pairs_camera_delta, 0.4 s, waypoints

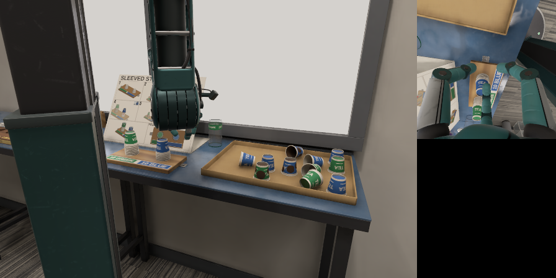R -73 -22 834, 0 95 32, -69 23 -69, 46, tips 0 -31 152, 27 16 152, -28 16 153. Base. Camera 356, -1 -95 -31

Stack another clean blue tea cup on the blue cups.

position x=+119 y=+26 z=-47 rotation rx=+0.0 ry=+23.8 rz=+7.3 grip=+1 thumb thumb_x=+0 thumb_y=+0 thumb_z=+0 index index_x=+0 index_y=+0 index_z=+0 middle middle_x=+0 middle_y=+0 middle_z=+0 | base forward=+0 left=+0 turn_left=+0.0
